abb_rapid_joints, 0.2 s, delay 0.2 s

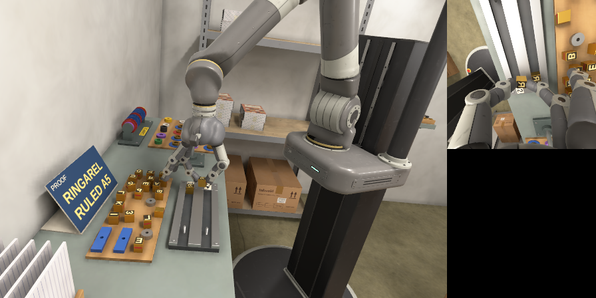R joints -16 17 -21 125 -2 51 10, 466 -8 76, -6 5 -100, 80 -59 -8, 16, tips 0 -21 175, 30 98 175, 0 19 177, -30 98 175. Torso joints 684. Base. Camera 726 636 463, -40 -83 -39, -91 38 13
MoveAbsJ [-15.8,17.0,-20.6,124.6,-1.7,51.3,9.9], vmax, fine, tool0;
g_MoveTo 16.3;
Set_thumb [0.0,-20.9,175.3];
Set_index [30.3,97.8,175.5];
Set_middle [0.0,18.7,177.4];
Set_ring [-30.3,97.8,175.5];
Set_torso [683.8];
Set_base [0.0,0.0,0.0];

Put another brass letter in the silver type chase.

MoveAbsJ [-13.5,17.3,-17.6,126.9,-2.9,49.6,-3.5], vmax, fine, tool0;
g_MoveTo 1.8;
Set_thumb [0.0,-9.3,171.3];
Set_index [30.3,98.1,175.3];
Set_middle [0.0,0.7,170.4];
Set_ring [-30.3,98.1,175.3];
Set_base [0.2,0.0,0.0];
